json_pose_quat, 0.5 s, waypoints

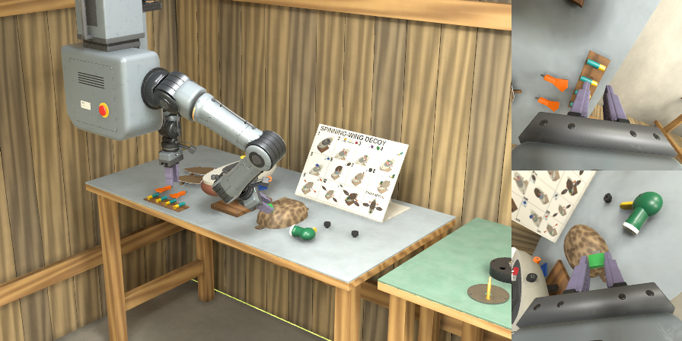R 389 -308 905, 77 -8 -63, -48 -72 -50, 29. L 331 121 913, 0 0 -100, -96 -26 0, 27. Base. Camera -1512 -1988 1941, 70 63 -34, 67 -74 -1
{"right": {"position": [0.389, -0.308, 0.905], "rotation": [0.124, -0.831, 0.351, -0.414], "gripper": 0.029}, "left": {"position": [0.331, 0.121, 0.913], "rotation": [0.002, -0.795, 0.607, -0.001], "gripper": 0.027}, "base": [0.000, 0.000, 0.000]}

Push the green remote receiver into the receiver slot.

{"right": {"position": [0.440, -0.251, 0.951], "rotation": [0.237, -0.684, 0.616, -0.310], "gripper": 0.000}}
